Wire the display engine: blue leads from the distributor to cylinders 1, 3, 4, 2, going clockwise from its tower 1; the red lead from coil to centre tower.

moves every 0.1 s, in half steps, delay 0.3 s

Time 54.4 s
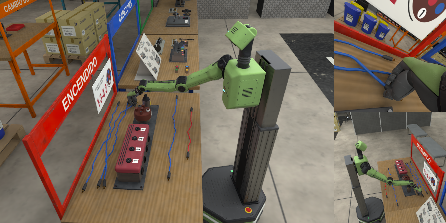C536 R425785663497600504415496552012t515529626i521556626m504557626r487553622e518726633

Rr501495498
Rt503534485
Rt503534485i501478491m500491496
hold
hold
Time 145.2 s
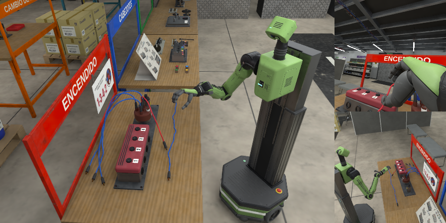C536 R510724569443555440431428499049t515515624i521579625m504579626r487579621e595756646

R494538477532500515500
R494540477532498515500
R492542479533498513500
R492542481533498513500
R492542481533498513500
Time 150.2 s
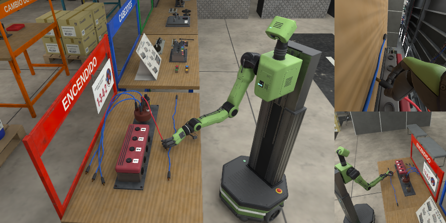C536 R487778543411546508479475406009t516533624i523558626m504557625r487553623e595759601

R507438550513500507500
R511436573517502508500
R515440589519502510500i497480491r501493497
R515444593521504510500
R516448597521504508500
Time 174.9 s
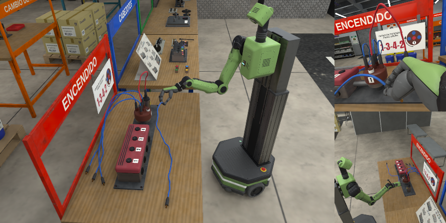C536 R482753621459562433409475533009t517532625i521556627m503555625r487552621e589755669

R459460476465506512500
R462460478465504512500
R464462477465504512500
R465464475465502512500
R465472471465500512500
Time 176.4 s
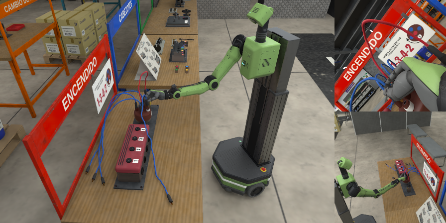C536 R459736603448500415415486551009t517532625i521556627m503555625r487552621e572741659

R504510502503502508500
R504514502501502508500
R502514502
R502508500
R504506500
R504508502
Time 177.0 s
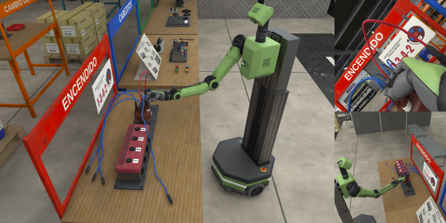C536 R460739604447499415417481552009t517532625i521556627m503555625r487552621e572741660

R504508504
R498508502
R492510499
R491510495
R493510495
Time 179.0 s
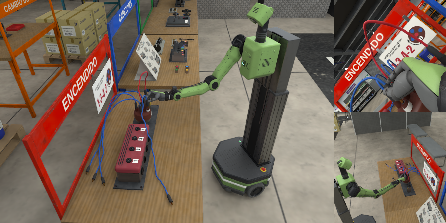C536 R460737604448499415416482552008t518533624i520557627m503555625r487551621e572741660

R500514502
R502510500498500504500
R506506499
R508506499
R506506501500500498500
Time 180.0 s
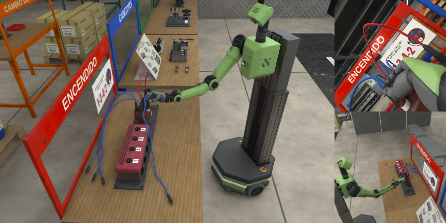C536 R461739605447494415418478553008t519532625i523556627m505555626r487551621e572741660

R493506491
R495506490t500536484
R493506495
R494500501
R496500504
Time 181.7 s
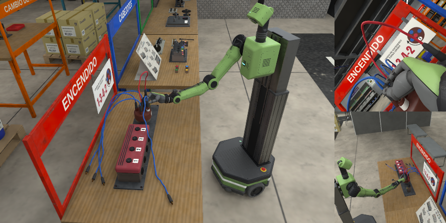C536 R460740604447494415418478553008t519532625i523556627m505555626r487551621e570739659

R500542498503500494500r501496498
R502550500505500491500
R502556500505500489500
R502556498t499542477i495465484r500497499
R502556496
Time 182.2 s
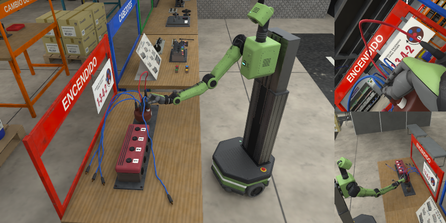C536 R460743604447493415418477553007t521535625i523559628m502555626r488550621e568737659

R499554494
R497554494
R498554498
R498552502
R500552502
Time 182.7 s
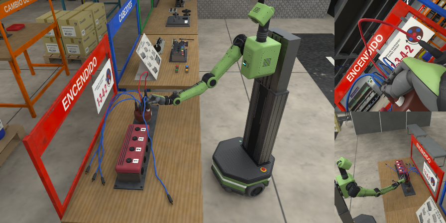C536 R460744604447494415418477553006t526536624i523560628m501555626r488550621e567736659

R502548502
R500532500501500492500
R498512498500500496500
R498500498500500498500
R500492500498500498500
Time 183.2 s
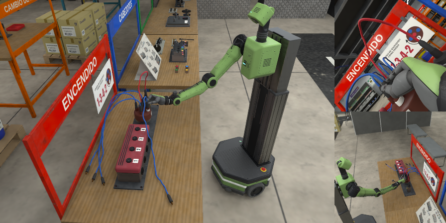C536 R460744604447494415418477553006t526536624i523560628m501555626r488550621e568737659

R500492500498500500500
hold
hold
hold
R502508500502500502500t499542477m504486493
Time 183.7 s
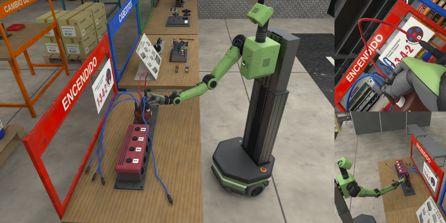C536 R459743604447494415418477553006t524535625i522559628m501554626r488549620e569739659

R504524498506502503500
R501534494506500499500
R497542492503498494500
R498546496503500492500
R498550504
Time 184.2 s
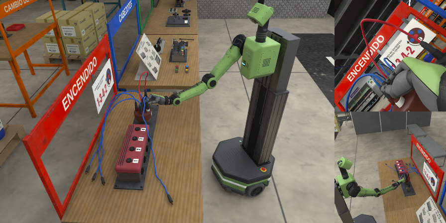C536 R459744604447494416419473553006t527536624i523559628m505554626r488549620e567736659

R503552508505500489500
R507554507
R511554505
R510554501
R508552495
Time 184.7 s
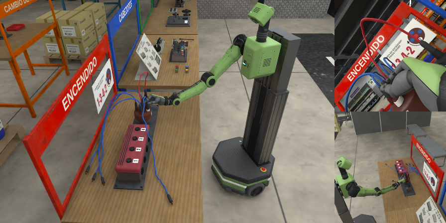C536 R460745604447494416420473553006t529536624i523560628m506555627r488550621e566735659

R501532488t492534481i496468485r501496498
R492522481t491526486i497478489m499489494r500499500
R492520481t490516492i498483492m499492496r500501501
R496520482t489511495i499486494m499495498
R499520486t488506498i499489496m500497499r499503502
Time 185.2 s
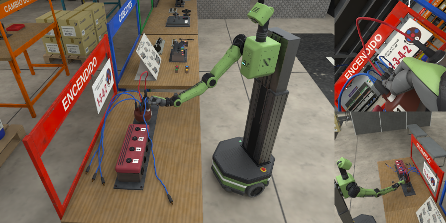C536 R460749606446496416419474553000t530549620i521548625m505550624r489545619e567736660

R501520488t487501501i500492497m500499500r499504502
R503520488t487495502i501495498m500501500
R505518487
R507518485
R504518483m500499500
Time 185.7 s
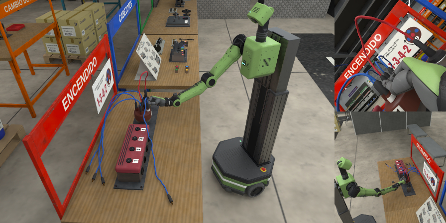C536 R460749606446496416419475553000t529549620i520550625m504550624r488547620e567736660

R502514482
R500496482502498500500
R498474484498500504500
R496462484
R498462484498500504500
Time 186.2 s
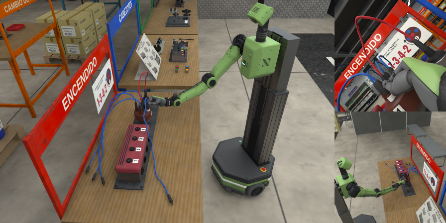C536 R460749606446496416419474553000t528547620i520549625m504551625r488549621e568737660

R501482486
hold
R503502490
hold
hold
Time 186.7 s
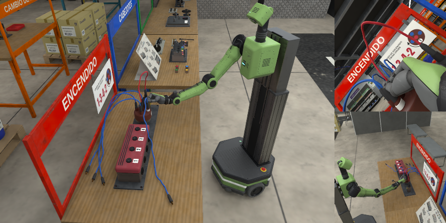C536 R460743605446493416420473553000t528546621i520549625m504550624r488549621e569738660

R508502497500500500500
R513504507
R518504518500502500500
R519502530t488501501
R520498540500504500500t488503500i500498499
R520496540t488504499m500499499
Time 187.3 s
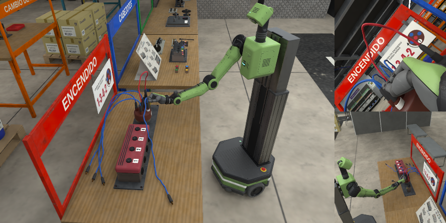C536 R462743607446493416420473554000t528543622i520547624m504550625r488549621e572742661

R512496523t488505498i500497498m500498499
Rt488506498i500496498
R500500498t489507498
R500500500500500500500t491507498i500495498
R518492502t490501499i500502500m500504501r500504501
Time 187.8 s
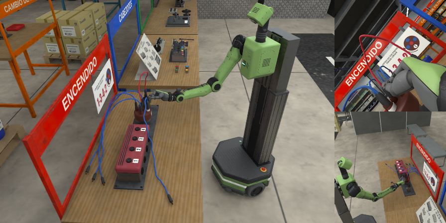C536 R465742614444493417421473556000t528544622i520547624m504548624r488549621e578748665

R541482504t489485502i500516503m500516503r499513501
R550468501508502497500t490471502i500531503m500523501r500524501
R546452495517502492500t490469502m500524500r500526500
R525450487525500487500t495480500i500521499m500516499r500517499
R500460480531498485500t497492500i500509498m500510500r500508499
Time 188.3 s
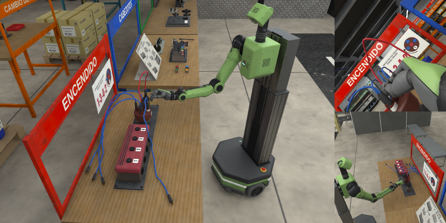C536 R473737615443498418421472555024t520527624i520566628m504566625r487567622e586753666

R485468471532494483500
R481472466530492481500i501501499
R484476461530490479500t499501500
R488478459530488479500
R492480457530486479500i501499499
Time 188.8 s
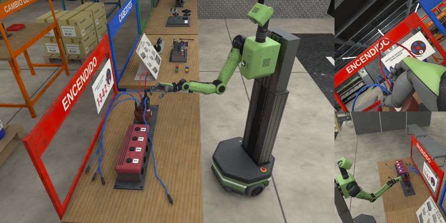C536 R472729608449529419415471543051t516513624i520580626m504579625r487579621e584750661

R496480456528484479500
R502478456528484481500t500501501i500499500
R508476455528482481500
R512474457528480481500
R518472456526480483500
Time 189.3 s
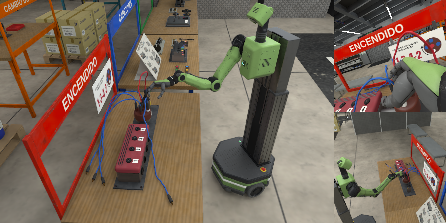C536 R472725598466555424406478526050t515514624i521579625m504579625r487579621e572738653

R522470458526478483500
R526468461526478483500
R532466463526478483500
R537466464525478485500
R528474475517484490500
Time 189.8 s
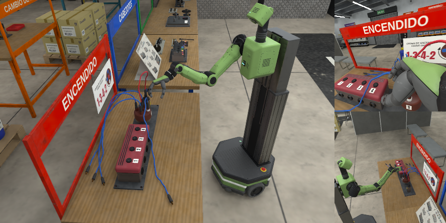C536 R479717586493579438400492501049t515515625i521579626m504579625r487579621e563722645

R513490489508492495500
hold
hold
R500500500
hold
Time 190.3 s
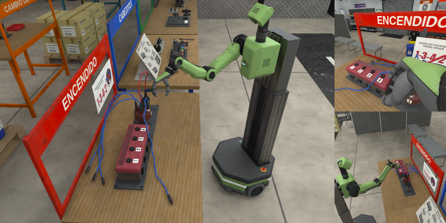C536 R484713582504585447400499491049t515515625i521579626m504579625r487579621e561712641

hold
R500502498
hold
R500500500
hold
hold
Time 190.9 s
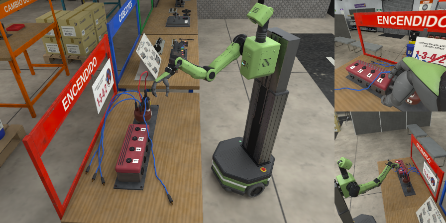C536 R484713582504585447400499491049t515515625i521579626m504579625r487579621e561712641

B500500502
B500500508
B500500519
B500500531
R502500496 B500500542
R502500496 B500500552
R502500496 B500500560
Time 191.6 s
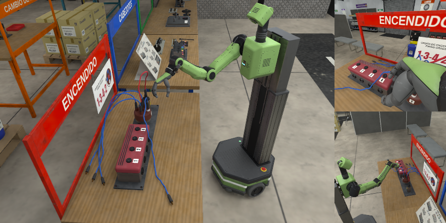C536 R487713574506585447401499486049t515515625i521579626m504579625r487579621e562712637

B500500567
B500500573
B500500577
B500500578
B500500578
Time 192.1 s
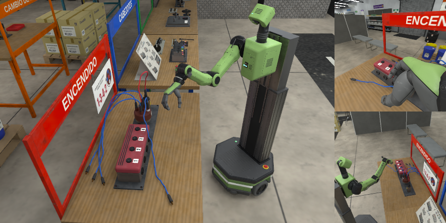C536 R511713537519585450407499463049t515515625i521579626m504579625r487579621e568712616

B500500577
B500500574
B500500568
B500500560
B500500552
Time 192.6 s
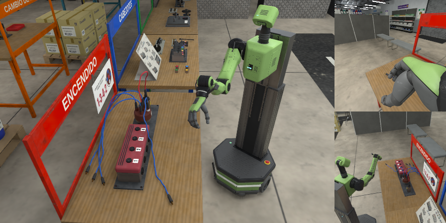C536 R546713503531585457420499440049t515515625i521579626m504579625r487579621e582712592

B500500543
R498500502 B500500532
B500500520
R498500502 B500500509
R498500502 B503500502
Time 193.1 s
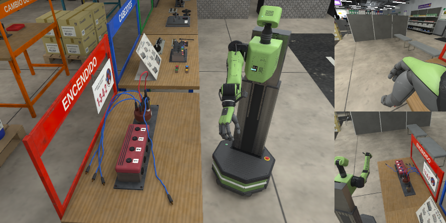C536 R578713485539585464433499425049t516515625i521579626m504579625r487579621e594712580

B509500499
B517500499
B525500499
B532500500
B538500500
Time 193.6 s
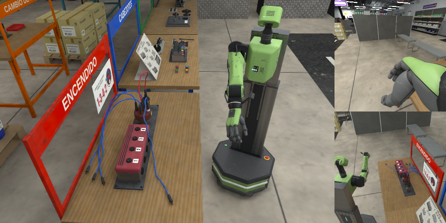C536 R581713481540585464435498424049t515515625i521579626m504579625r487579621e594712576

B544500500
B550500500
B555500500
B560500500
B564500500
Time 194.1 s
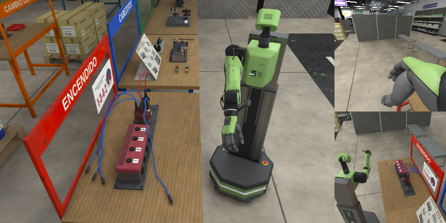C536 R571713464540585464435498424049t515515625i521579626m504579625r487579621e584713557

B567500500
B569500501
B571500501
B573500500
B573500500
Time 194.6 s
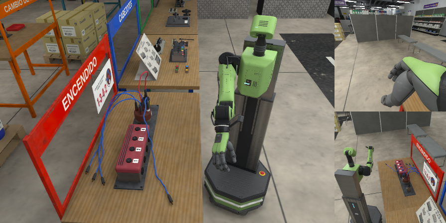C536 R554713430540585465435499424049t515515625i521579626m504579625r487579621e567712527

B572500500
B571500500
B569500500
B566500500
B562500500
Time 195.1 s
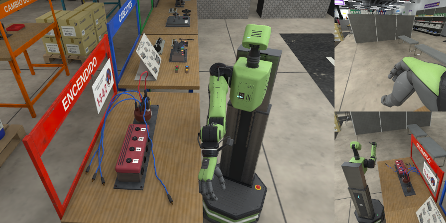C536 R535713395540585465435499424049t515515625i521579626m504579625r487579621e549712492

B558500500
R500498502 B554500501
B548500501
B542500500
B536500500
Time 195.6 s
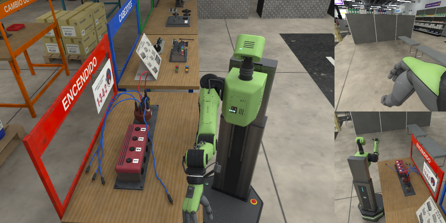C536 R521714368540585465435499424049t515515625i521579626m504579625r487579621e534712463

B530500500
B522500500
B515500500
B508500500
B502500497
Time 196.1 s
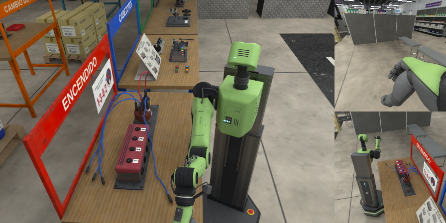C536 R511714349540585465435499424049t515515625i521579626m504579625r487579621e525712446

B499500488
B499500476
R496500502 B500500464
B500500454
B500500445
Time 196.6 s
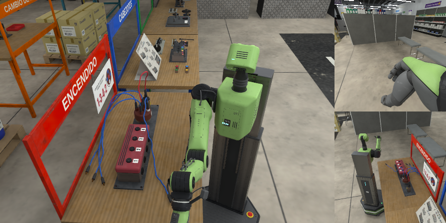C536 R505713351539585463433499426049t515515625i521579626m504579625r487579621e522712447

R500498502500500500500 B500500437
B500500431
B500500426
R498500500 B500500423
B500500421
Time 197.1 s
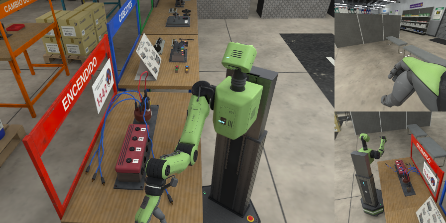C536 R475713368531585457420499440049t515515625i521579626m504579625r487579621e508712462

R500500502 B500500422
B500500424
B500500429
B500500435
B500500442
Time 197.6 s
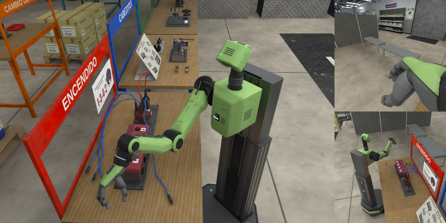C536 R433714410516585449405499468049t515515625i521579626m504579625r487579621e495713486

R500500498 B500500450
B500500461
R500498498 B500500472
B500500483
R502500496
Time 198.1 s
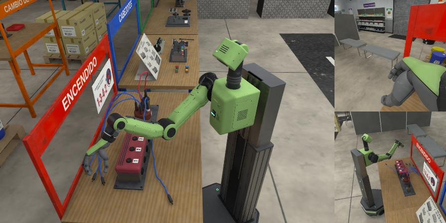C536 R414714443505585447401499488049t515515625i521579626m504579625r487579621e490713504

hold
hold
hold
hold
R494528517508496501500
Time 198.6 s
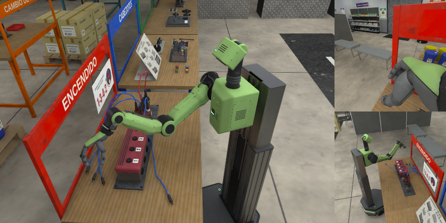C536 R412713447504585447400499491049t515515625i521579626m504579625r487579621e490712507

R487558535515492505500
R483580548519490504500
R479584552523490506500
R477586555523488506500
R475586557525488508500
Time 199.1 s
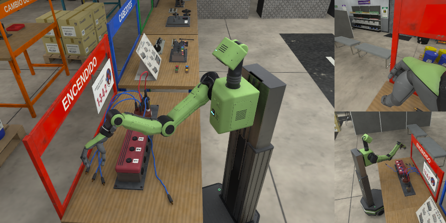C536 R411722452504588453401497487049t515515625i521579626m504579625r487579621e490717510

R474586561525488508500
R476584563525488506500
R480586560523488506500
R482586560523488506500
R485586556520488504500
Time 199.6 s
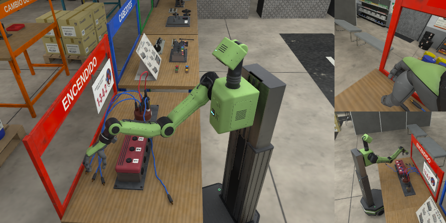C536 R404748470503597477404496474049t515515625i521579626m504579625r487579621e489724519

R489582547517490504500
R493570533510494503500
R498554516506496501500
R499528506
R500510502
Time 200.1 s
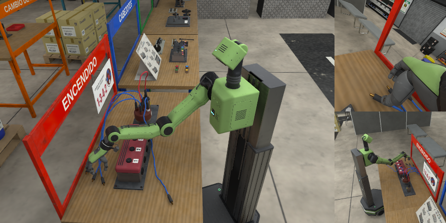C536 R400770484500600493407498464049t515515625i521579626m504579625r487579621e489729525

hold
hold
hold
hold
R498500502
hold
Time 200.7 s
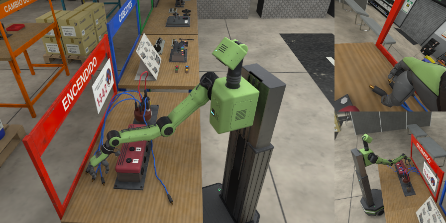C536 R400774485500600495407498464049t515515625i521579626m504579625r487579621e490730526

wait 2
R502516500498504498500t500505500i500494500m500495501r500495500
R504536502494508499500
R502546500496506498500t499505500i500494500m500495500r500495500
R502542498t499505500i500494500m500494500r500495500
R500528498t500504500i500494500m500494500r500495500
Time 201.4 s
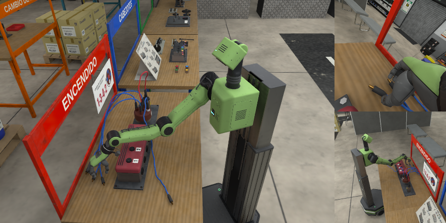C536 R400777485500600493406498466042t516518625i521574626m504576626r487576621e490731526

R502522498t500505500i500494500m500494500r500495500
Rt500505500i500494500m500494500r500495500
Rt500506500i500494500m500494500r500495500
R500500500t500506500i500494500m500494500r500495500
Rt500506500i500494500m500494500r500495500
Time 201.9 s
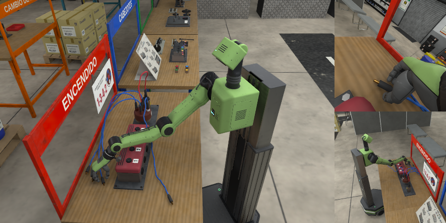C536 R401785484501600492406498467027t515525625i521566626m504567626r487568621e490730526

Rt500505500i500493500m500494500r500495500
Rt500506499i500493499m500494499r500495500
Rt500501499i500499499m500494499r500495500
Rt501510497i500494498m500498499r500491500
Rt502523492i499488495m500496497
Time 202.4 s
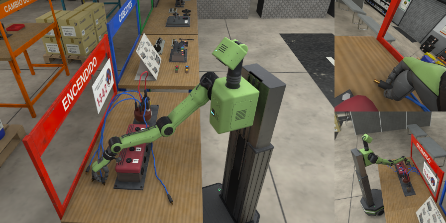C536 R401785484501600492406498467014t515530625i521559626m504559626r487561621e490730526

Rt503534486i499481492m501493496
Rt504534485i499480491m501491495
hold
Rr501494497
Rt504534485i491483493m500490496
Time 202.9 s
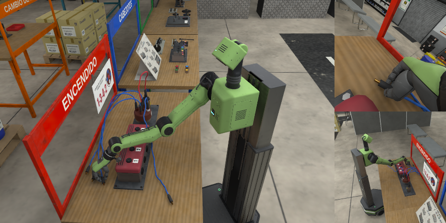C536 R401785484501600492406498467010t515532624i522557626m504558625r487554622e490730526

Rt505535485
hold
Rt504534485i496478491
hold
R500494500
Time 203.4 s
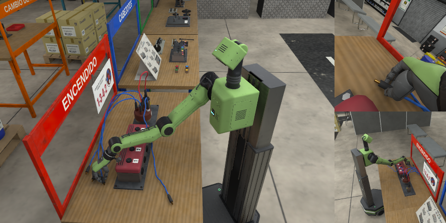C536 R401785484501600492406498467010t516533624i521559627m504557625r487552621e490730526

R500484500t503536484m500489495r501495498
R500468500
R500450500
R500436504500498504500
R503430514505490512500
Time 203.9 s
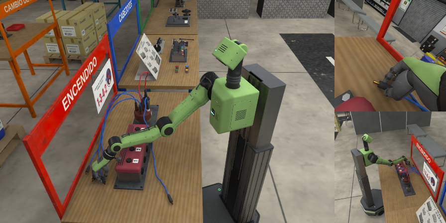C536 R400783484501600492406498467009t514532625i530554626m503557625r487554622e490731526

R506436523510484519500
R511450531515480525500
R515462535517480526500
R518466536517480528500
R520464538517482528500
